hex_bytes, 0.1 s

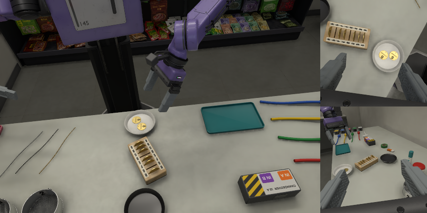R -455 444 410, 95 18 -24, -22 -12 -97, 94. L -37 513 494, -44 87 -23, -46 0 89, 94. Camera 692, -3 75 66, 100 5 0

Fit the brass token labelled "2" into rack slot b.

done
